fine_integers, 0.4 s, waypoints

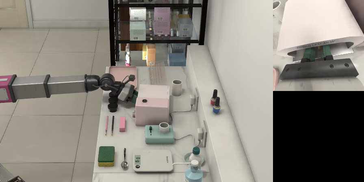R 684 684 38, 71 52 -47, 60 -80 1, 24. Camera 1889 -554 1145, -60 61 -52, 71 70 0
68415,68421,3796,-23292,-7731,-13948,2430

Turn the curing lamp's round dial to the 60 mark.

65656,65569,5724,-23619,-6426,-13573,2430
